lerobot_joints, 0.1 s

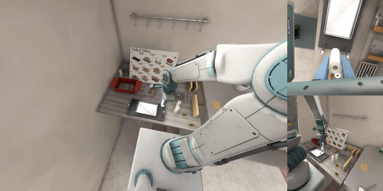R joints 68 7 90 139 -10 41 -76, 341 95 183, 0 0 -100, 97 26 0, 25. Torso joints 536. Base. Camera -6 164 716, 56 11 -82, 19 -98 0
{"j1.pos": 68.1, "j2.pos": 6.6, "j3.pos": 89.7, "j4.pos": 139.0, "j5.pos": -10.1, "j6.pos": 41.3, "j7.pos": -75.9, "grip.pos": 23, "t1.pos": 536.1, "forward.pos": 0.0, "left.pos": 0.0, "turn_left.pos": 0.0}

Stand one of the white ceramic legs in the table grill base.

{"j1.pos": 48.0, "j2.pos": 11.7, "j3.pos": 81.7, "j4.pos": 136.7, "j5.pos": -16.6, "j6.pos": 42.6, "j7.pos": -62.8, "grip.pos": 14, "t1.pos": 536.2, "forward.pos": 0.0, "left.pos": 0.0, "turn_left.pos": 0.0}
